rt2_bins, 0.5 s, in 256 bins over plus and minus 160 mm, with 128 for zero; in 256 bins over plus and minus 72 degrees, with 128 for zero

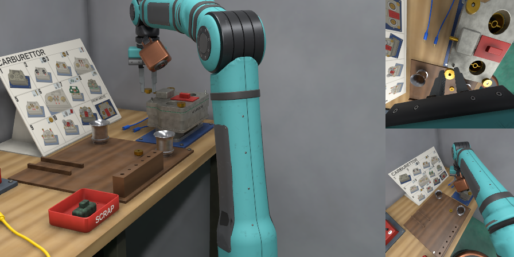R 714 -131 149, 0 1 -100, -49 -87 -1, 22. Camera -736 673 539, 80 -53 -30, -55 -83 0

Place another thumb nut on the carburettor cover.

0 128 124 125 128 128 130 255
